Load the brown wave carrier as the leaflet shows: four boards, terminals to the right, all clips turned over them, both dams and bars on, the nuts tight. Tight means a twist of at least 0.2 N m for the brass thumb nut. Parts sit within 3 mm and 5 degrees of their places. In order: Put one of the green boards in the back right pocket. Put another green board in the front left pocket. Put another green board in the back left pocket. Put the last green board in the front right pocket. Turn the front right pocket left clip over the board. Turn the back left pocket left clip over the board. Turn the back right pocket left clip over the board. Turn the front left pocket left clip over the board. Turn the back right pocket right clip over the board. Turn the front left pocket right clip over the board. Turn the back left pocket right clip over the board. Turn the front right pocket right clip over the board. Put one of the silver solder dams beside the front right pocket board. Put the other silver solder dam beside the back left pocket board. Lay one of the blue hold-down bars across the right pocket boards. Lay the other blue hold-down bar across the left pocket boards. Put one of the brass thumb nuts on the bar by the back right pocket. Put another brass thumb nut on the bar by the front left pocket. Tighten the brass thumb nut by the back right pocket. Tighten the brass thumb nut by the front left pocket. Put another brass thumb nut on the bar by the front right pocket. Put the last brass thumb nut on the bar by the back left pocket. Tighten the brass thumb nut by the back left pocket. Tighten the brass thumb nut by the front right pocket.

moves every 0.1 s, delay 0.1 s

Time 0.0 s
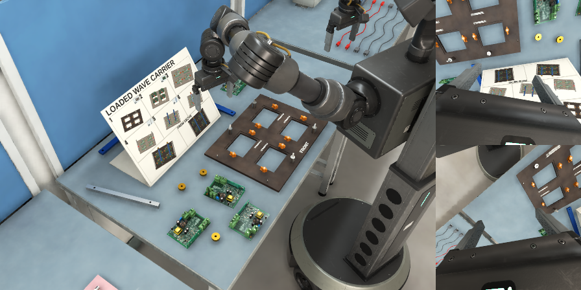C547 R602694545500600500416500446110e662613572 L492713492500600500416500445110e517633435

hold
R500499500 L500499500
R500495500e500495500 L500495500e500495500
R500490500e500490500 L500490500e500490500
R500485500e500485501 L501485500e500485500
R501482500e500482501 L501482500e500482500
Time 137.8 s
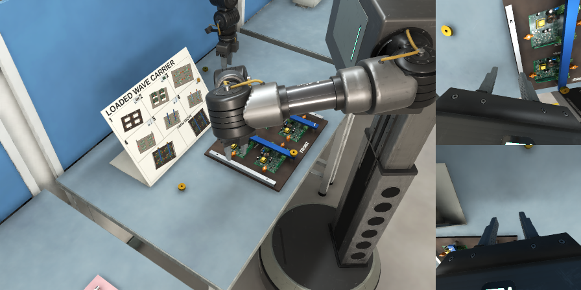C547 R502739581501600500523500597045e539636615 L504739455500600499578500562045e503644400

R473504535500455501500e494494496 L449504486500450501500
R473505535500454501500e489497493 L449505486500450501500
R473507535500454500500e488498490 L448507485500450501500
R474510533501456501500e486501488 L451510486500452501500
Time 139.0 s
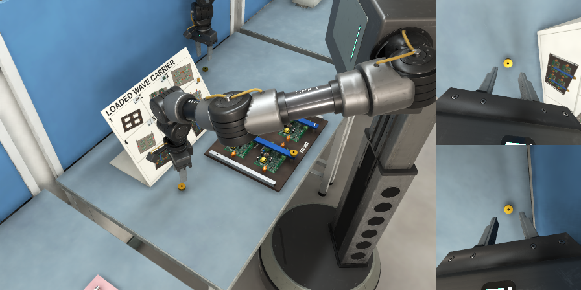C547 R481747608500600499418501557045e530639607 L464747444500600500457500590045e504652407

R501518501 L500518500
R501536503 L500536500
R502542503 L502542500
R500534501 L500534500
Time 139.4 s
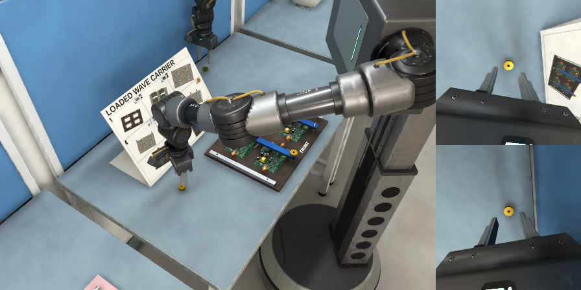C547 R481756608500600499418501557045e528647603 L464756444500600500457500590045e507659412

R500521500 L500522500
R501510499501500501460 L501511500500500500460
R500502500501500501460 L500503500500500500460
R501501500500500500460 L501501499500500500460
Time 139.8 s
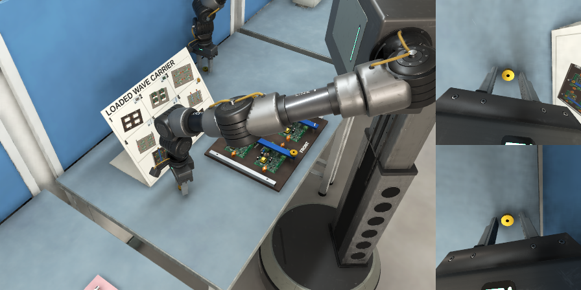C547 R481764608500600500418500557033e527652600 L464764444500600500457500590044e508663417

L500500499500500500463
hold
hold
hold
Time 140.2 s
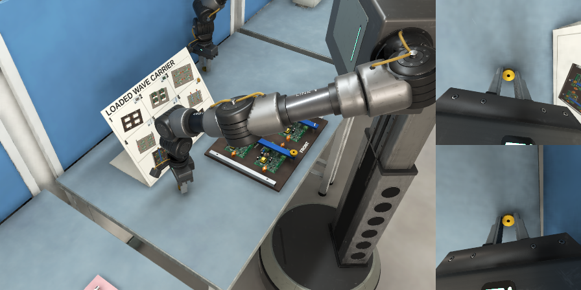C547 R481764609500600500418500557024e527652600 L464764444500600500457500590024e508663417

hold
R500493500 L500492500
R500484500 L500483500
R500473500 L500473500
R501467498 L501468500
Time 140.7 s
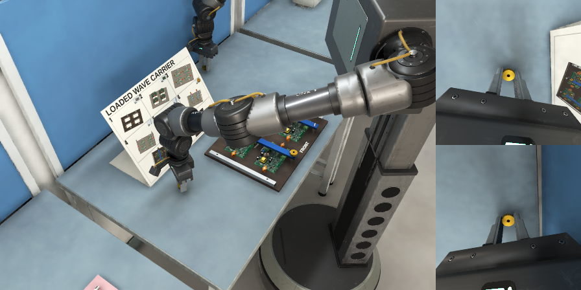C547 R481760609500600500418500557024e528648603 L464760444500600500457500590024e507659412

R502462498500499500500 L501465499500499500500
R505462493500496500500 L502467499500496500500
R514468478500486500500 L505475500500486500500
R524475461500476499500 L509484501500476499500
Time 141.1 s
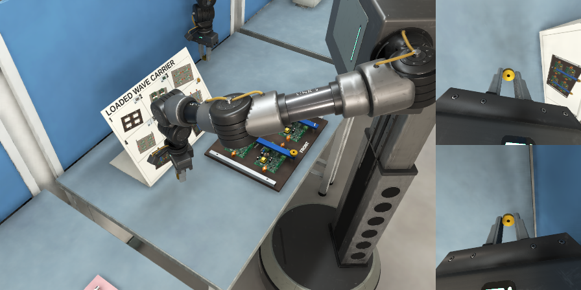C547 R483745607499600500415499553024e533636610 L465746444500600500453500588024e504652405

R532483449500470499500 L511490500500469499500
R534488445500468499500e507493507 L511493500500467500500e500497489
R534492444500467499500 L512496500500466500500e499493490
R533494445500467500500 L512497500500466500500e499492491
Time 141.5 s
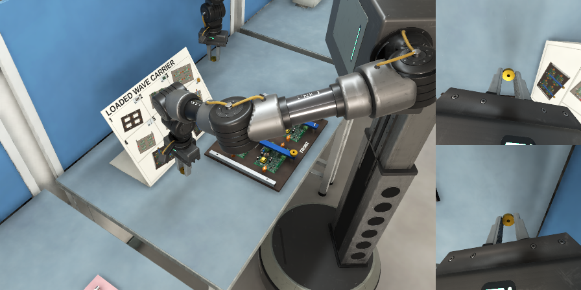C547 R495739587500600501401500514024e536632613 L469743444500600500421500561024e504651401

R534496445499467499500 L511497500500466500500e499493493
R534497445499467499500 L511498500500466500500e500496493
R534498445500467499500 L511498500501466499500e500495492
R534499445500468500500 L512499500501466499500e500498493
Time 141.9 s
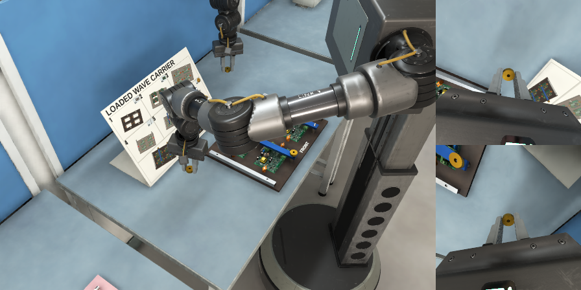C547 R508737564500600500405500468024e529632607 L474741445500600500402500517024e504649397

R534499445500468500500 L512499500500466500500e500497494
R534499445500467499500 L512499500500466500500e501501494
R534500445500467499500 L511499500500466500500e501499494
R534502446500468499500 L511500500500466499500e500498497
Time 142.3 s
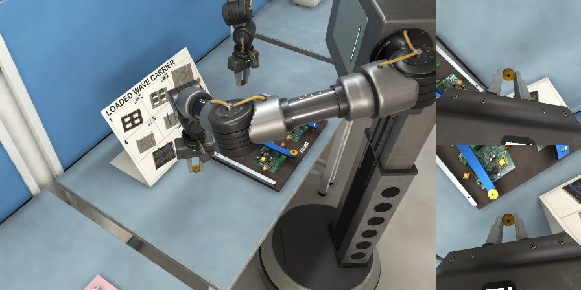C547 R522737542500600501430500429024e516635590 L478741445499600500405500470024e504649395

R534502444500467500500 L512500501500465499500e501500496
R534502445500467500500 L512500500500466500500e500499497
R533503445500467500500 L512501500500466500500e501500495
R534504445500468499500 L511501500500466500500e500498497
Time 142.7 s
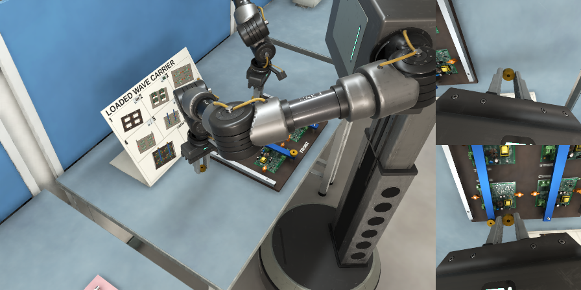C547 R535738520500600501468500405024e504642560 L483741445500600500429500430024e504648393

R534504445500467499500e493513410 L512502501500466500500e501500497
R534505446500468500500e501512412 L512502500500466500500e501503496
R533507448499468500500e510514418 L512503500500467500500e504508496
R530509452499471500500 L510503500500470500500e503509497
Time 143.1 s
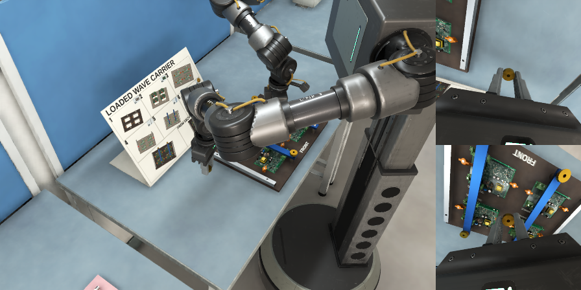C547 R549740498500600501514501401024e503647525 L487742445500600500470500405024e505650392

R523511462500478500500 L508504501500477500500
R516512475500485500500 L506505501500484500500
R508508488500492500500 L503504501500491500500
hold
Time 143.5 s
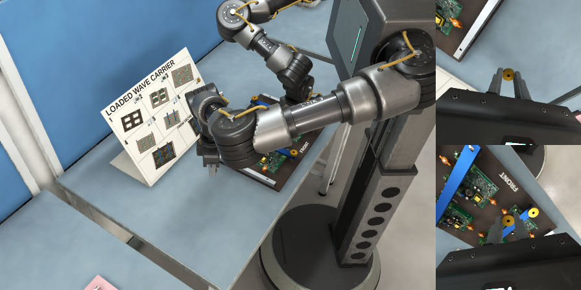C547 R557744484500600501542501409024e508652510 L491744445499600500499500400024e506653391

hold
hold
hold
B499500497
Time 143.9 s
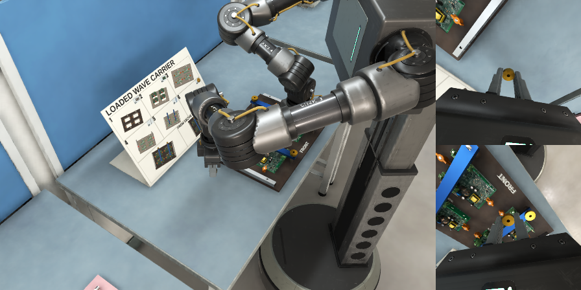C547 R557744484500600501543501409024e508653510 L490744445500600500500500400024e506653391

B497500487
B494500471
L500499502 B492500456
L501499503 B489501444
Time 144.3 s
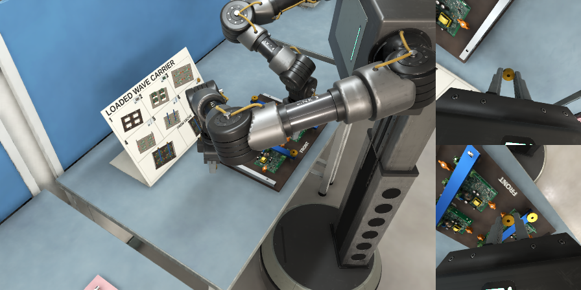C547 R560744487500600501536501407024e513652517 L491744453500600500493500400024e503653399

L501499503 B486501434
L501499502 B485501428
R502499500 B485501425
B485501425
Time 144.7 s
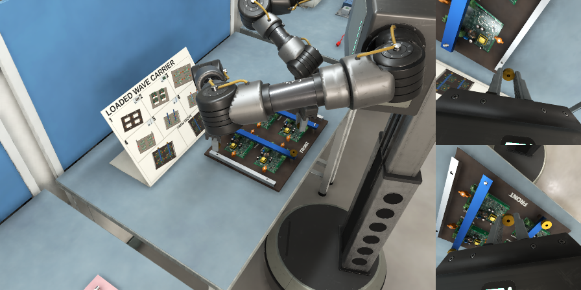C547 R570744497500600501516501401024e530652536 L495744478499600500473500404024e496653423

B485501427
R500500500 B486501434
B488501444
B491500455
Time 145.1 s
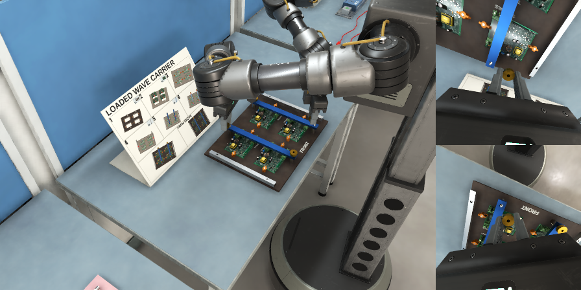C547 R581744505500600501497501400024e549652550 L504744501499600500455500411024e494653446

B495500471
L498500498 B497500486
R498500499
L499500498
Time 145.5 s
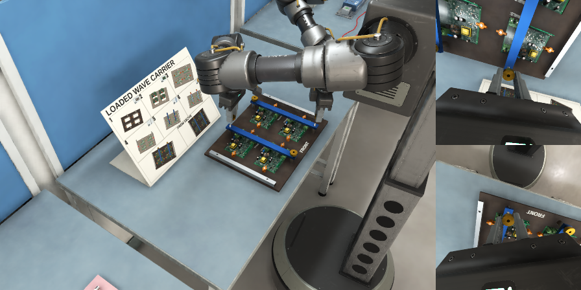C547 R585744506500600501492501400024e555652553 L507744506499600500450500413024e494653452

hold
hold
hold
R500500500
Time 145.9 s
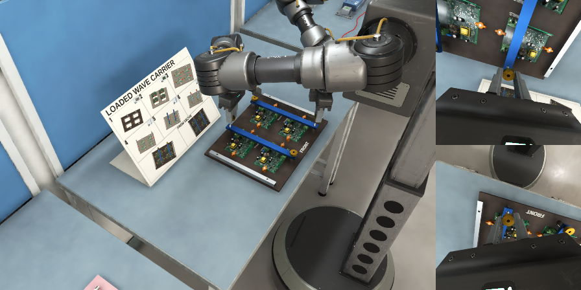C547 R585744506500600501492501400024e555652553 L507744506499600500450500413024e494653452

hold
hold
hold
hold
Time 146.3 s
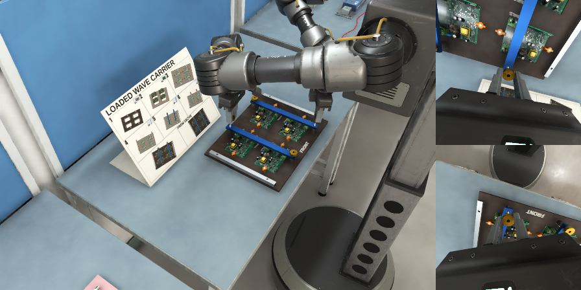C547 R584744506500600501492501400024e555652553 L507744506500600500450500413024e494653452

R499504502 L499505502
R497508503 L497510502
R498507502 L498509502
R499503501
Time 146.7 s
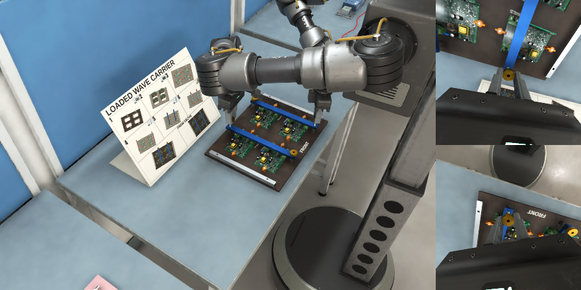C547 R584747507500600501492501400024e556654555 L506747507500600500450500413024e495654452

L500500500
hold
hold
hold
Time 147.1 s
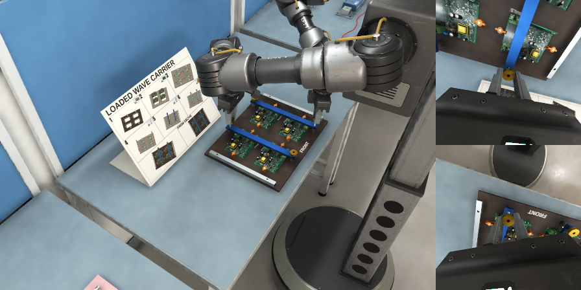C547 R584747507500600501492501400024e556654555 L506747506499600500450500413024e495654452

R500504500 L498505501
R500508500 L497509501
R500509500 L498510501
R500506500 L500506500
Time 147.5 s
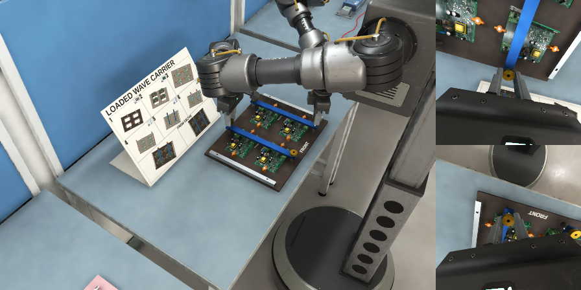C547 R583749507500600501492501400024e557656555 L505750507500600500450500413024e495656453

R500505499 L501505500
R500504499 L500504500
R500504500 L500504500
R500504500 L500504500
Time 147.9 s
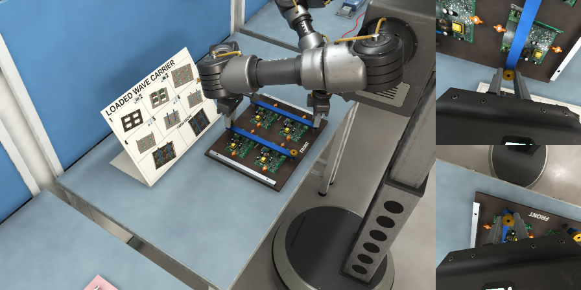C547 R584751506500600501492501400024e557658555 L506751507500600500450500413024e496657453

hold
hold
R500500500500524500500 L499502501500524500500
R500500500500548500500 L500502501500547500500e498489506
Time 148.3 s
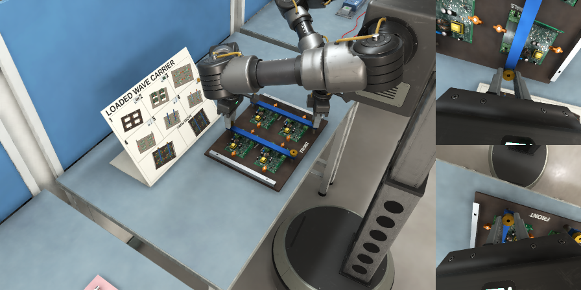C547 R584752507500600501482501402024e558659556 L506752507500600500442500419024e496657453

R500500500500561500500 L500502501500560500500
R500500500500561500500 L500502501500560500500
R500500500500562500500 L500502501500562500500e499485509
R499500499500562500500 L500502501500562500500
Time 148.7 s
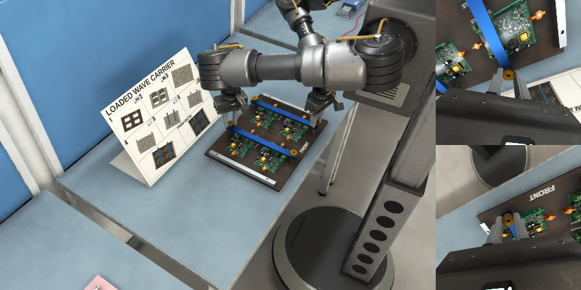C547 R584752507501600500414501450024e559662558 L506752507500600500401500488024e495651456

R499500499500561500500e499497499 L500502501500562500500
R499500499500562500500e497494497 L500502501500562500500
R499500499500561500500 L500502500500561500500
R499500499500562500500 L500502500500561500500
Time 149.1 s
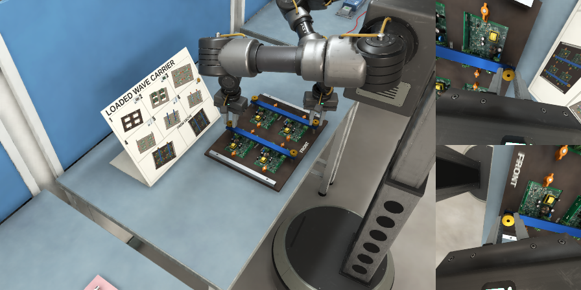C547 R584752507501600500406501533024e559662558 L506752507500600500426500567024e495645460

R499500499500561501500e503506503 L500502500500561500500e500494506
R499500499500562501500e497495497 L500502500500562500500e500499502
R499500499500561500500e496493497 L500502500500561500500e500503500
R499500500500561500500 L500502500500561500500e501501502
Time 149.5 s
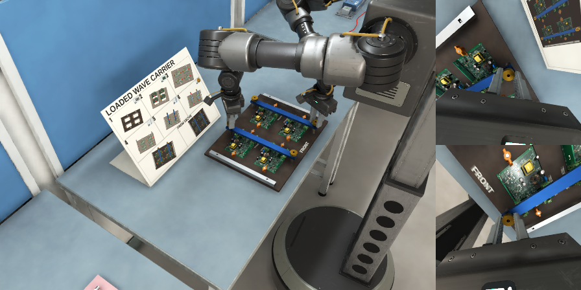C547 R584752507501600500462500593024e559661558 L506752507500600500501500600024e495643461

R499500500500562500500 L500502500500562500500e501502502
R499500500500562500500 L500502500500562500500e500500499
R499500500500561500500e497495496 L500502500500561500500e501501501
R499500500500562500500 L500502500500562500500e501502502
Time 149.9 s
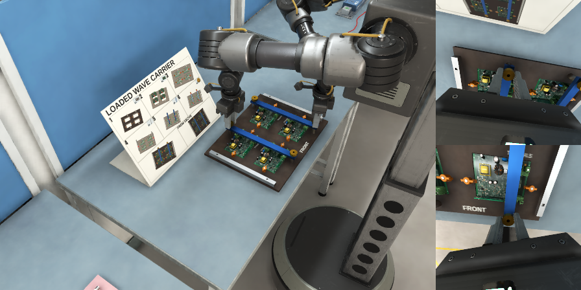C547 R584752506500600499546501589024e560662559 L506752507500600500576500565024e495643461

R499500500500562500500 L500502500500561499500e500502498
R499500500500562500500 L500502500500562500500e501501502
R499500500500561500500e499499497 L500502500500561500500e500501501
R499500500500562500500e495492494 L500502500500562500500e500502500
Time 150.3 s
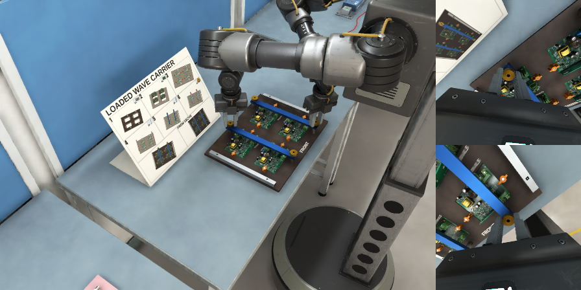C547 R584752506500600499597501522024e560663559 L506752506500600499599500486024e495643461

R499500500500561500500 L500502500500561500500e500502499
R499500500500561500500 L500502500500562500500e501503502
R499500500500562500500 L500502500499562500500
R499500500500560500500 L500502500500559500500
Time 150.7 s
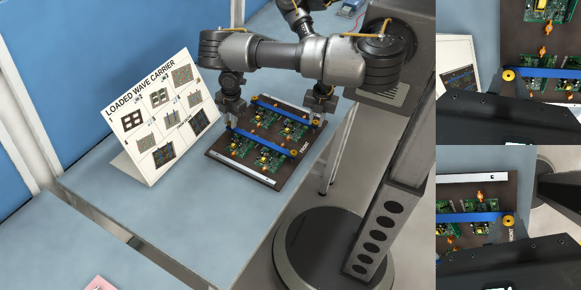C547 R584752506499600500581501441024e560663558 L506752507499600500555500417024e495642461

R499500500500548500500 L500502500500547500500
R500500500500532500510 L500502500499533500510
R500500500500516500508 L500502500499517500508
hold
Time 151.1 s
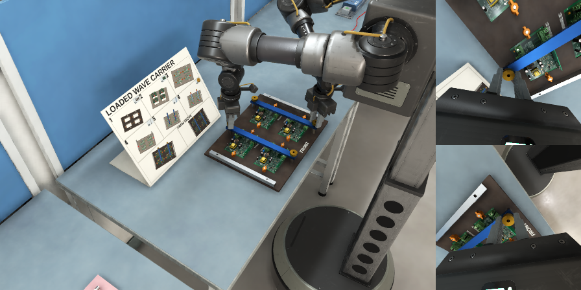C547 R584752506499600500543501410026e561665559 L506752507499600500509500400033e496639464

hold
R500500500
hold
hold
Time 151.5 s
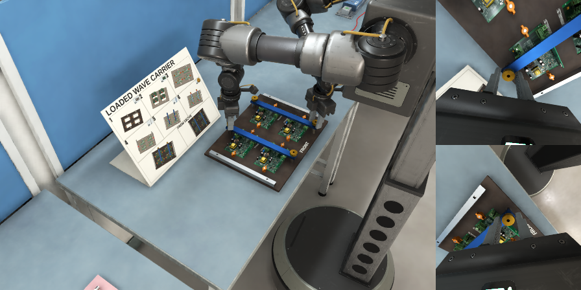C547 R583752506500600500542501409032e561665559 L506752507499600499508500400032e496639465

hold
R500500500500476500500e497495498 L500500500500476500500
R500500500500452500500 L500500500500452500500
R500500500500439500500 L500500499500438500500
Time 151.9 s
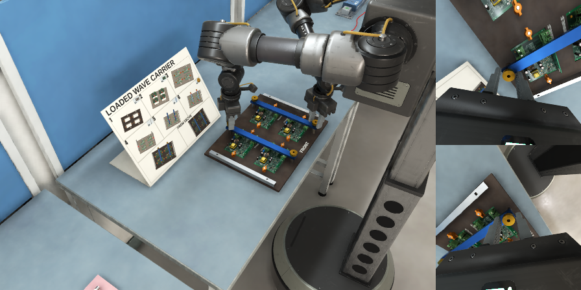C547 R583752507499600500568501426032e560663558 L506752507499600499538499407032e496641463

R500500500500438500500e496492497 L500499500501437500500
R500500500500439500500 L500500500500437500500
R501500500500438500500 L500500500500438500500
R501500500500438500500 L500500500500437500500
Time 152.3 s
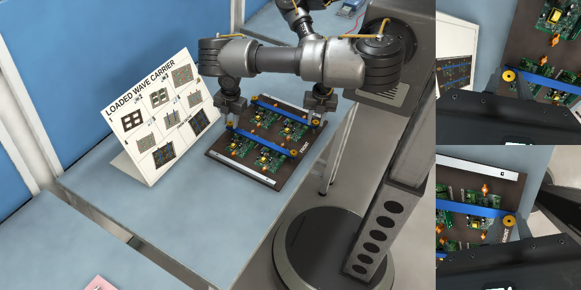C547 R583752506499600500600501503032e559661557 L506752507500600499595500470032e495648458

R500500500500438500500e496492496 L501500500500437500500
R500500500500439500500 L501500500500438500500
R500500500500439500500e501501501 L500500500500438501500
R500500500500439500500 L500500500499438500500
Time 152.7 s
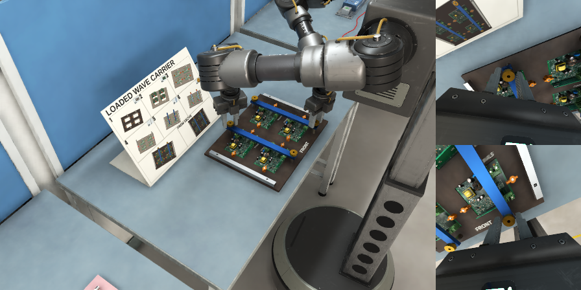C547 R583752506500600500562500578032e558659557 L506752507501600500584500554032e495655454

R500500500500439500500 L501500501499438500500
R500500500500438500500 L500500501500438500500e501506497
R500500500500438500500e500499500 L500500500500437500500
R500500500500438500500e504507505 L500499499500437500500e500499499
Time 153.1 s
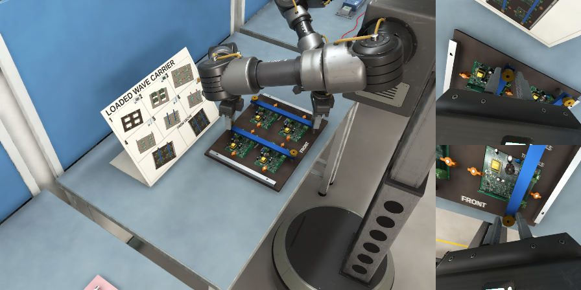C547 R583752506500600500481500598032e557658556 L506752507501600500512500599032e496659452

R501500500500439500500 L501500499500438500500e500501499
R501500500499439500500 L500500501500438500500e499498501
R500500501500439500500 L500500500500438500500e500501500
R500500500500438500500e501502501 L500500500499437500500e500500501
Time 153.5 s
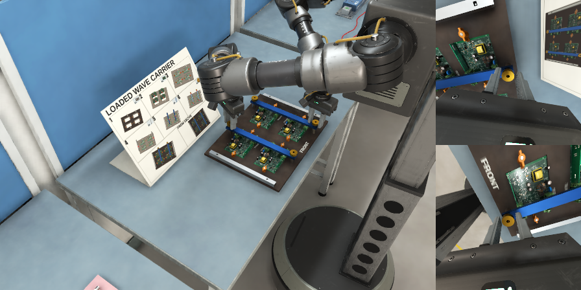C547 R584752507501600500414501550032e557658556 L506752507500600501432500573032e496658452

R500500499500438500500e503506503 L500500500500437500500e501502500
R500500500500438500500 L501500500500437500500e500501500
R500500501500438500500 L501499500500440500500e500500500
R500500500500439500500 L500500500500453500500e500498502
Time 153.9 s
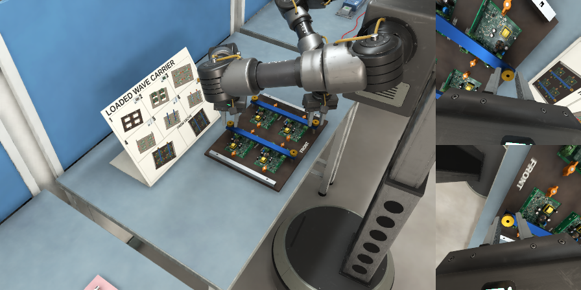C547 R583752507500600501406500467032e557658556 L506752507500600501400500496032e496659452

R500499500500439500500e502504504 L500499500500468500500
R500500500500438500500 L500500500500484500500
R501500500500441499500
R500500500500453500500
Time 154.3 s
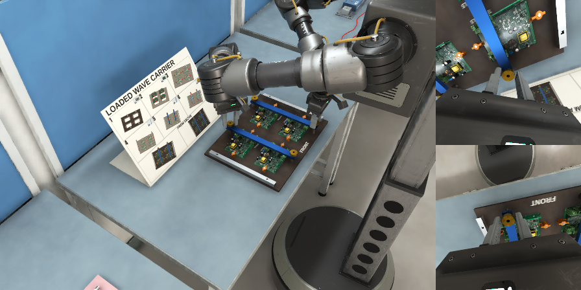C547 R584752507500600501463501407032e557658556 L506752507499600500406500467032e496659452

R500500500500469500468 L500500500500500500468
R500500500500484500500 L500500499
hold
R500500500500499500500
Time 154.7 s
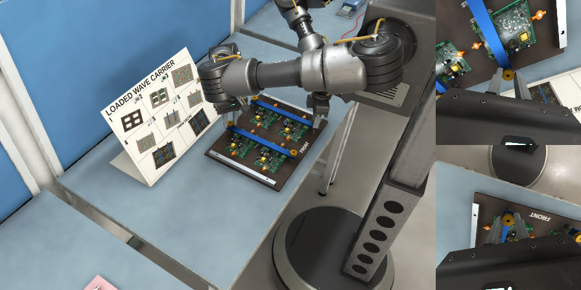C547 R583752507500600501491501400023e557658555 L506752507500600501406500467023e496659452

hold
hold
R500500500500524500500 L500500500500525500500
R500500500500548500500 L500500500500549500500e497487505
R500500500500561500500 L500500500500563500500
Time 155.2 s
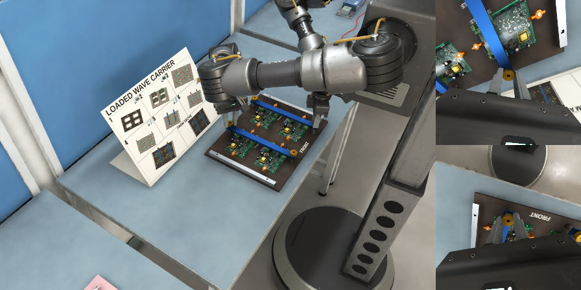C547 R584752507500600501471501404022e558659556 L506752507500600501401500487023e496657453

R500500500500561500500 L500500500500563500500
R500500500500561500500 L500500499500564500500
R500500500500562500500 L500500499500564500500e499483511
R500500499500562500500 L500500499500564500500
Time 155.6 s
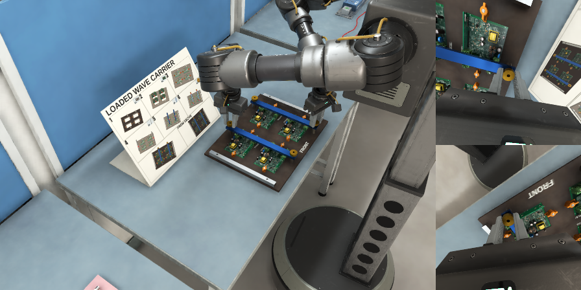C547 R584752507501600500409501459022e560662558 L506752507501600501428500569023e495651456

R500500499500562500500e500500500 L499500500500563501500
R499500499500562500500e497494498 L499500500500564501500
R499500499500562500500 L499500500500564500500
R499500499500561500500 L499500500500563500500e501489507
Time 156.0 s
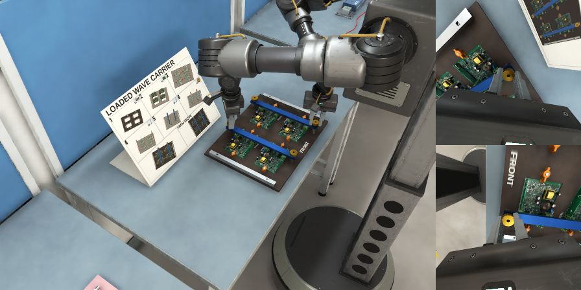C547 R584752507501600500410501543022e560662559 L506752507501600500508500600023e495644460

R499500499500562500500 L499500500500564500500e500497501
R499500499500562500500e498497498 L499500500500564500500
R499500500500562500500e496492497 L499500500500564500500e501498502
R499500500500561500500 L499500500501563500500e500503500
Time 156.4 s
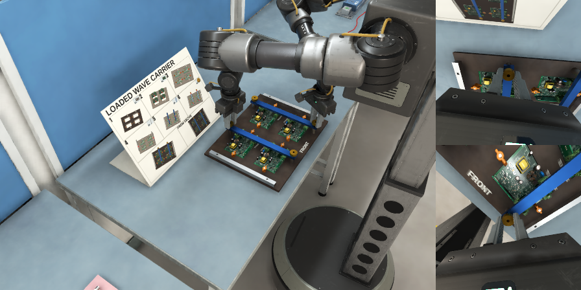C547 R584752507500600499474501597022e560662559 L506752506501600499583500556023e496642462

R499500500500561500500 L499500501501563500500e499502497
R498500500500561500500 L499500501500563500500e500498500
R499500500500562500500e497495496 L500500501500564500500e500500500
R499500500500561500500 L500500501500563500500e500501499
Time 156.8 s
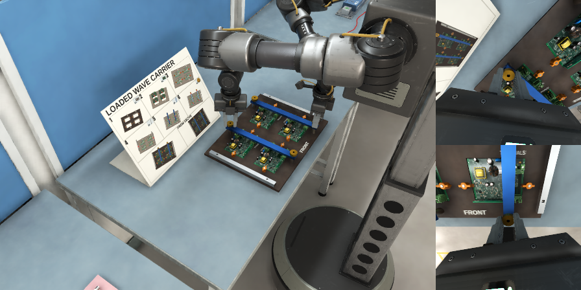C547 R584752506500600499556501583022e560663559 L506752506500600499596500472023e496643461

R499500501500561500500 L500500501500564499500e500499499
R499500501500561500500 L500500501500564499500
R499500501500562500500e500500499 L500500500500562500500
R499500501500562500500e496493495 L500500500500548500500
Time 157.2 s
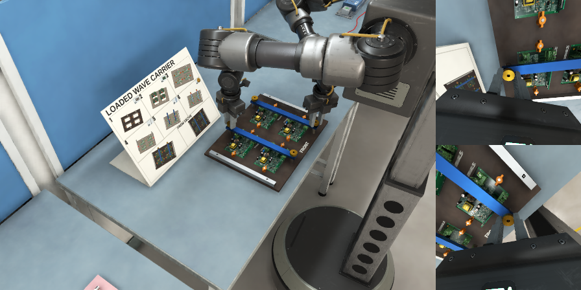C547 R584752506499600500599501512022e560663559 L506752507500600500538500408023e496640463

R499500501500562499500 L500500500500532500500
R499500501500561499500e501501501 L500500500500516500500
R500500501500559500500
R500500501500546500500
